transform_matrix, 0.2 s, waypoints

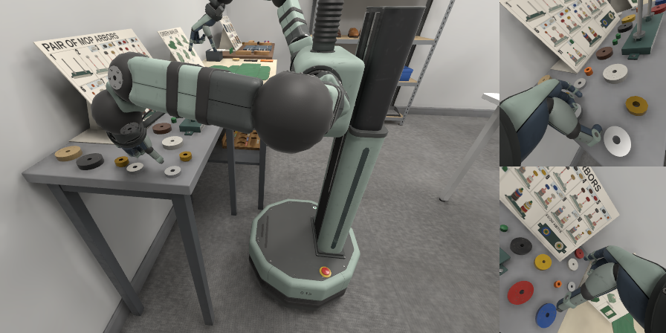R 473 -213 1019, 0 0 -100, 100 0 0, 61, tips 13 -11 103, 13 89 104, 5 37 63, -9 34 56. L 466 308 857, -20 -33 -92, -86 51 0, 42, tips 13 -2 99, 13 -77 99, 5 -37 63, -9 -34 56. Base. Camera 177 740 1150, 9 -81 -57, -99 -11 0
right matrix: 0.001 1.000 -0.001 0.473 1.000 -0.001 -0.001 -0.213 -0.001 -0.001 -1.000 1.019; gripper: 0.061; thumb: 0.013 -0.011 0.103; index: 0.013 0.089 0.104; middle: 0.005 0.037 0.063; ring: -0.009 0.034 0.056
left matrix: -0.466 -0.863 -0.196 0.466 -0.798 0.506 -0.326 0.308 0.381 0.005 -0.925 0.857; gripper: 0.042; thumb: 0.013 -0.002 0.099; index: 0.013 -0.077 0.099; middle: 0.005 -0.037 0.063; ring: -0.009 -0.034 0.056
base: 0.000 0.000 0.000

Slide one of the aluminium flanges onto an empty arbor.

right matrix: 0.001 1.000 0.000 0.473 1.000 -0.001 0.000 -0.213 0.000 0.000 -1.000 1.019; thumb: 0.013 -0.010 0.103; middle: 0.005 0.036 0.063
left matrix: -0.288 -0.949 -0.125 0.440 -0.878 0.314 -0.362 0.315 0.383 0.006 -0.924 0.863; gripper: 0.041; thumb: 0.012 -0.002 0.099; ring: -0.008 -0.034 0.056
